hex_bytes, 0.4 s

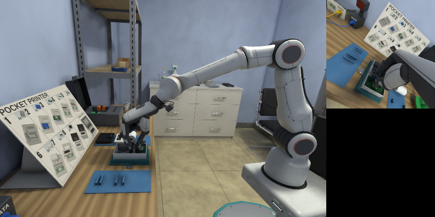R -106 364 637, -6 100 0, -100 -6 -5, 1, tips 21 54 176, 34 76 178, 9 76 178, -14 60 80, -31 60 72. Camera 426, 1 30 95, 100 -4 0

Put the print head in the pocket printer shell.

7FE8047D3800800800F897EC72584381788082980687F8378047FC7FA800800800
